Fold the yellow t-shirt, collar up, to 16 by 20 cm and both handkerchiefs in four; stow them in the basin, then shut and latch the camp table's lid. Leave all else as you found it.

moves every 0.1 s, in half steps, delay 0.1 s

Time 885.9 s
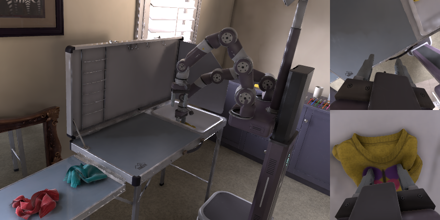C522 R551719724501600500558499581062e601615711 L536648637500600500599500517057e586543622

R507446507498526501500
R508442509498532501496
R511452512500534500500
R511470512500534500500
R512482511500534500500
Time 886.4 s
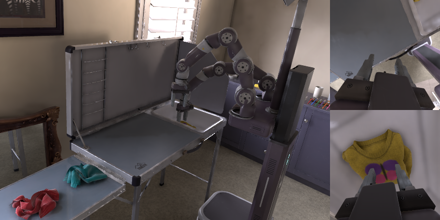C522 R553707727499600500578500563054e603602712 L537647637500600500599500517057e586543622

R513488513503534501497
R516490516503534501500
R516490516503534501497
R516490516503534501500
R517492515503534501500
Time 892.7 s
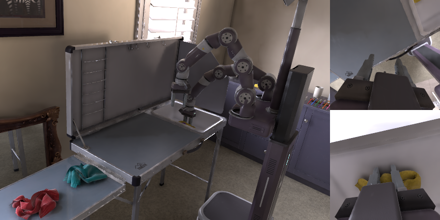C522 R565722738502600504581500442032e606612719 L536647638500600500599500517057e586543622

hold
R503498501500500500497
hold
hold
R507484510
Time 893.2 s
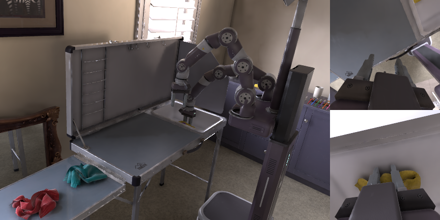C522 R565722738502600503582500442032e606612720 L536647638500600500599500517057e586543622

R513468515501496502500
R510446508501488502500
R503426498500478500503
R499414488499474498500
R499414484499474498500
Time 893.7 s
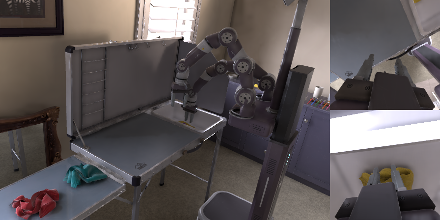C522 R567709740501600504588501452035e608597719 L537647638500600500599500517057e586543622

R499426484499472498500
R499436484499470498508
R499446484499468498500
R499448484499466498506
R499450481499464498500
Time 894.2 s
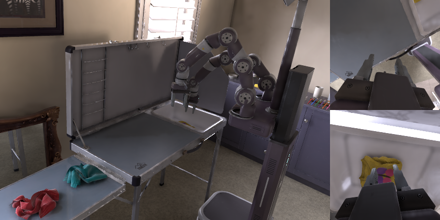C522 R566691735500600504598501478049e611583715 L536647638500600500599500517057e586543622

R498452482499466498506
R498454482499466498500
R498454482497466499506
R499456481497466499500
R499458481499466498506
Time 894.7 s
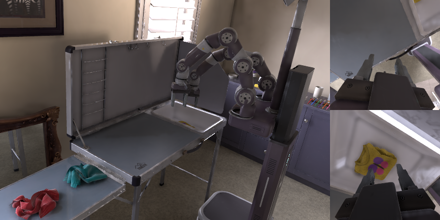C522 R565678730500600503599500511061e615574712 L536647638500600500599500517057e586543622

R498460480499466498500
R500464478499466498506
R500466478499466498500
R500466478497466499506
R499472477498466501500
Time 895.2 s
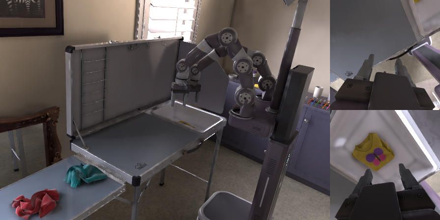C522 R564668724500600502591499542079e617568708 L536647637500600500599500517057e586543622

R499474477500466500506
R499478477499466498500
R497482475499466498506
R496484473499466498500
R499488474497468499503
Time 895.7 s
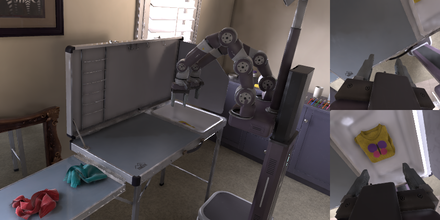C522 R563663718500600501572499569091e618565704 L536647638500600500599500517057e586543622

R500492478498474501500
R500496483500480500500
R502498492500490500500
hold
hold
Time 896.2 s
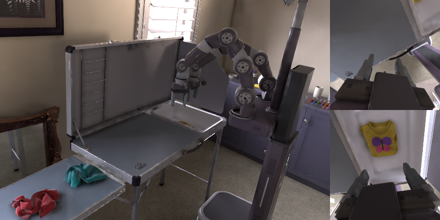C522 R563661713500600501558500581094e618565702 L536648637500600500599500517057e586543622

B500502500
B500507500
B500514500
B500521500
B500528500
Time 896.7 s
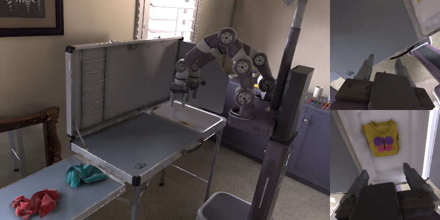C522 R560661709499600500558500581094e615565698 L534647633500600499599500517057e583543618

B500536500
B500542500
B500547500
B500553501
B499558501
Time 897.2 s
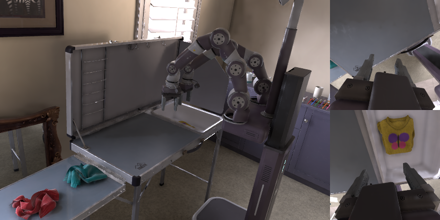C522 R546661690499600500558500581094e601565678 L520647614500600499599500517057e569543598

B499562500
B500565500
B500570500
B500570501
B500572501
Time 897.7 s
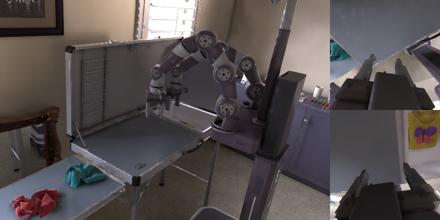C522 R525661660500600500558500581094e581565649 L499648584500600500599500517057e549543569

B500573500
B500573500
B500570500
B500569500
B500565501
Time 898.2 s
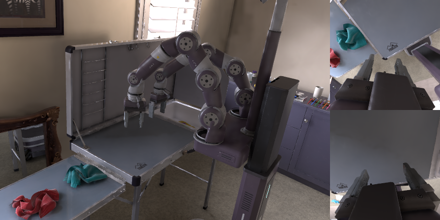C522 R503661628500600501558500581094e559565617 L477648552500600500599500517057e526543537

B499563501
B499559500
B500554500
B500548500
R503500505 B500543500
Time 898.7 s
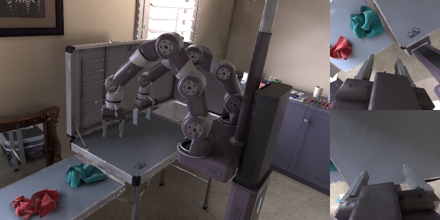C522 R485661602500600501558500582094e541565591 L459648526500600500598500517057e509543512

B500536500
B500529500
B500523500
B500515500
B500508500
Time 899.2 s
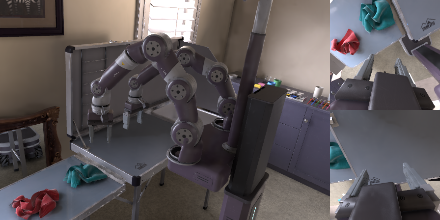C522 R477662590500600501558500582094e533565579 L451648514500600500598500517057e501543499

hold
hold
hold
hold
hold
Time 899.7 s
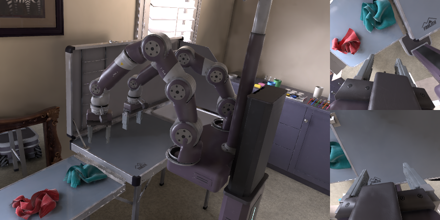C522 R477662590500600501558500582094e532565579 L451647514500600500598500517057e500543499

R502494499 L502494499
R503480501e498484501 L503480501e498482501
R504464502e498466501 L504462502e498464501
R503452501e500456500 L503452501e500456500
R503446501e503454501 L503446501e504456499
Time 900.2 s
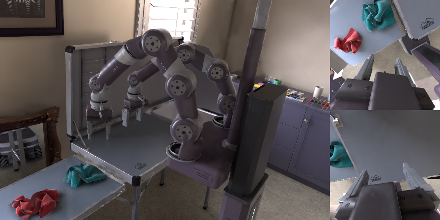C522 R477655590500600501558500582094e532558579 L451641514500600500598500517057e501536499

R503448501e502454499 L503448501e504456499
R503458501e498460501 L503456501e498460501
R503460501e498462501 L503460501e496460501
R503462501e497462499 L503462501e494460502
R503472501e494468502 L503474501e492468503
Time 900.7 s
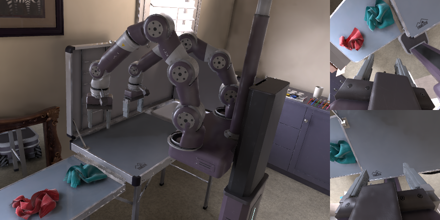C522 R477643590500600501558500582094e533546579 L451629514500600500598500517057e501525499

hold
L502496499
hold
hold
hold
B500501500
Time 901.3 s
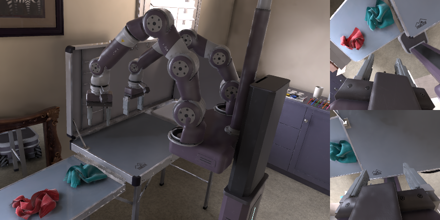C522 R477642590500600501558500582094e532545579 L451628514500600500598500517057e500523499

B500506500
R502498499 B501514500
B502523499
B502531499
B502539499
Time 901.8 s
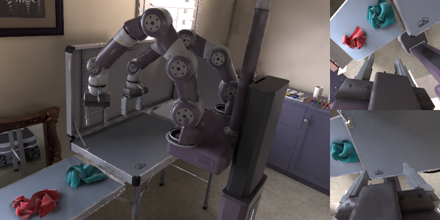C522 R473642585499600500558500581094e526545571 L447627509500600499599500517057e494523492

B503547499
B503553499
B503557499
B504562499
B504565499
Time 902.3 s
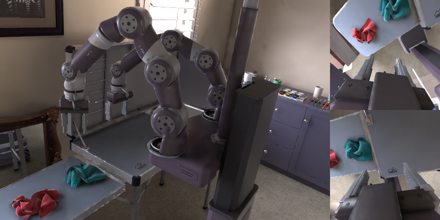C522 R455642563499600500558500581094e509545549 L429627487500600500599500517057e476523469

B504568499
B504568499
B504568499
B504566499
B504564499
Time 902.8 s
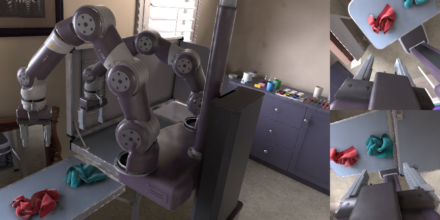C522 R432642534500600501559500581094e486545520 L406628458500600500599500516057e453523441

L504498502 B504559499
B504553499
B503547499
B502541499
B502534499
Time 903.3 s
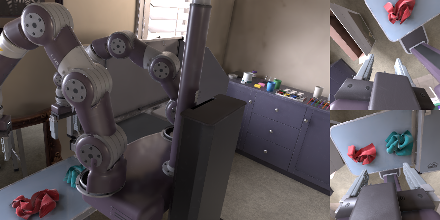C522 R414642512500600501559500581094e468544498 L387628436500600500599500516057e435523419

B502525499
B501517500
hold
hold
hold
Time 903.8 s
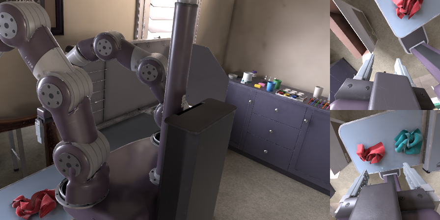C522 R408642504500600501559500581094e464544493 L381628428500600500599500516057e431523413

hold
hold
R499502498500492500500 L502506499500502500500
R500506500500484500495 L506510505500504500497
R499510503500476500500 L511516512500506500500
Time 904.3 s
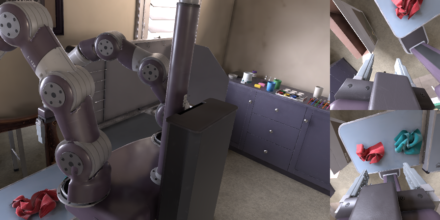C522 R408642504500600500556500583090e463545493 L381628429500600500599500515057e430523414

R501512504500468500496 L510520515500508500500
R501512504500466500500 L510524515500510500500
R499512503500466500496 L510524515501510502500
R498514501500466500500 L510522515501508502500
R498514501500466500497 L512522514500508500497
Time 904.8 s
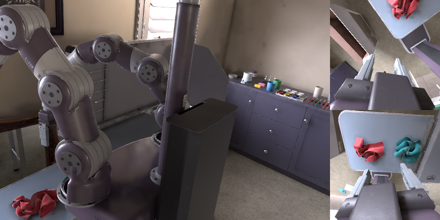C522 R407646505500600500529500596081e461548493 L384635433500600500600500507054e427526417

R498514501500466500500 L512522514500508500500
R499514503500466500496 L510522515500508500500
R499512503500468500500 L510522515500508500500
R498512501499468503496 L510522515501508502500
R498514501499466503500 L510522515501510502500
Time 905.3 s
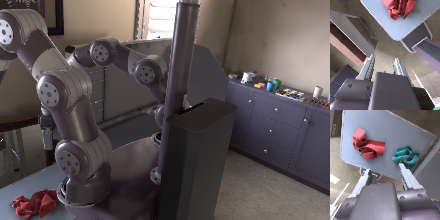C522 R406650506500600500497500600070e459551494 L386642437500600499600500499051e424529420

R498514501500466500497 L510522515500510500497
R497514502500466500500 L510522515500508500500
R498514501500466500496 L510522515502508499500
R500516500500466500500 L510522515503508501500
R498514501500466500497 L511522516501508502500
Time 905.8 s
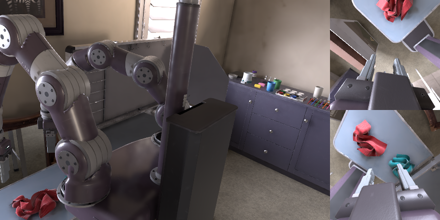C522 R405655506500600500465500594063e457554495 L388648441500600500600500491048e422532424

R498514501500468500500 L511522516500508500500
R498516501500468500496 L511522516500508500497
R498516501501466502500 L510522515500510500500
R498516501501466502496 L510522515500510500500
R500514500500466500500 L511520516501508502500
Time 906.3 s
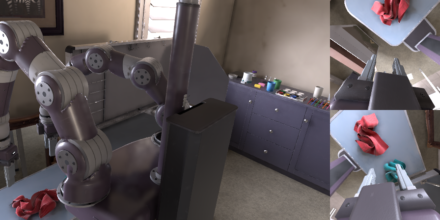C522 R404659506500600500437500578052e455558495 L391655445500600500598499482045e419536429

R499514498500466500497 L511522516501508502500
R498516501500468500500 L511520516500508500500
R498516501500468500497 L509520516500508500496
R498514501500466500500 L510522518500508500500
R499516498500466500500 L511522516500508500500
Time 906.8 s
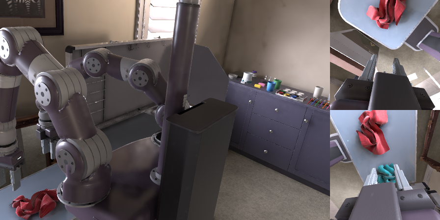C522 R402664506501600500416500554046e453562495 L393661450500600500597500475041e417541434

R499516498498466501500 L511520516503508501500
R500516500498466501497 L511520516503508501500
R500516500501466502500 L511522516500508500500
R497516499501466502500 L510522518500508500497
R497516499500468500500 L510520518500506500500
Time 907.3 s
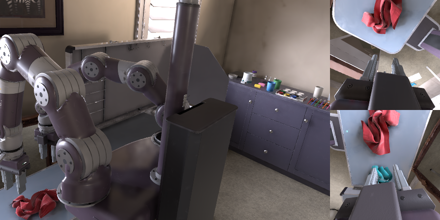C522 R402669506500600500403500523043e451566495 L395668454500600500595500467041e416546438

R499516498500468500496 L510520518501506502500
R499518498500466500500 L510520518501508502500
R499518498500466500500 L511520516500508500497
R499516498501466502500 L511520516500508500500
R499518498499466503497 L512522518500506500500
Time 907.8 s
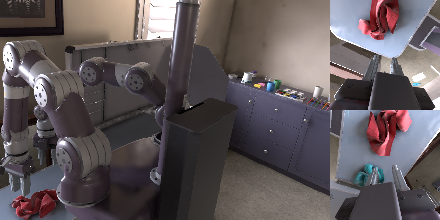C522 R400674506501600500400501492039e450570495 L398674459500600500592500461035e416551444

R499518498498466501500 L511520519501506502500
R499518498500466500500 L511520519501508502500
R499518498500466500500 L508520519500508500500
R498516497500466500497 L508520519502508499496
R498518497500468500500 L511520519502508499500
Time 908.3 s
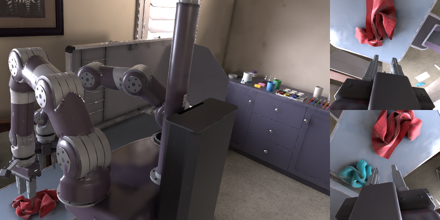C522 R399679506501600500408500460033e448575496 L400680464500600500589500455035e416557449

R498518497501468502500 L511520519500506500495
R498518497501466502500 L511518519501506502500
R498518497498466501496 L511518519501508502500
R499518498498466501500 L511520519500508500500
R497518499500468500500 L511520519500508500500
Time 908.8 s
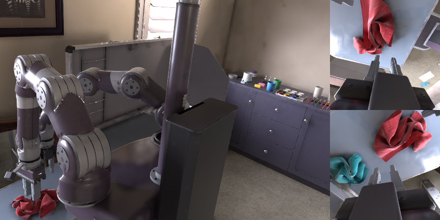C522 R398685505500600500426500433029e447580495 L403686469500600500586500449030e417562454

R499516498500472500500 L507516517
R501510497501480502500 L505510511500504500500
R501504497501490502500 L505504507500502500497
hold
hold
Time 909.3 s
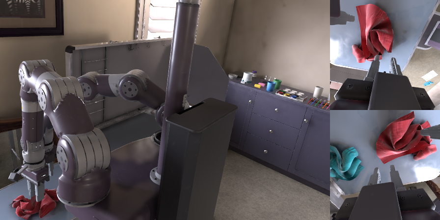C522 R398688505500600500440500420029e446583495 L404690473500600500584500446027e418565456

hold
hold
L502498499
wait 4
L501498497
hold
hold
hold
R502506499499498498500 L507506500
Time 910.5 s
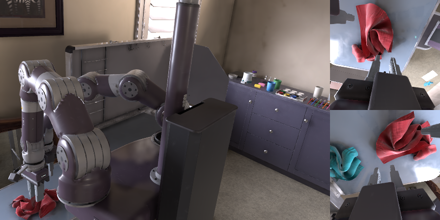C522 R398688505500600500439500420029e446583495 L404689472500600500584500446027e417565456

R501518497498498497500 L514516500501502502500
R499528496494496495500 L520526501
R497532495494496495500 L522530500
R497536495497496495500 L516534499
R499536496497498495500 L510536500
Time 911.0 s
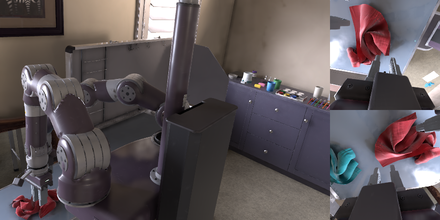C522 R397695504505600497442500419029e445593496 L408696472500600500583500445027e418571459

R499534496 L506536501
R501534497497500499500 L503536501
R503528498 L502530499
R502518499 L502522499
R502508499 L502510499
